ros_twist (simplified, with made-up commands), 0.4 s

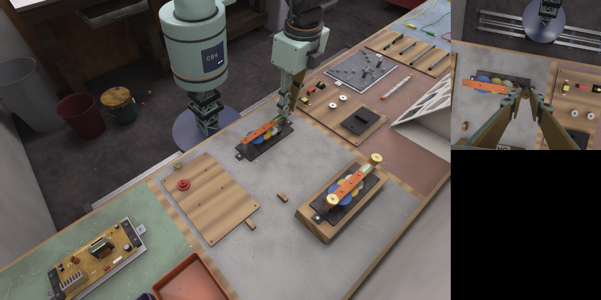R 650 -92 94, 1 0 -100, -4 100 0, 24. Camera 1000 -601 648, -49 36 -79, 63 77 -4

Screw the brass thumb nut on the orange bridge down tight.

twist: {linear: {x: 0.000, y: 0.000, z: 0.000}, angular: {x: -0.01, y: 0.01, z: -0.02}}
gripper: {position: 0.034}
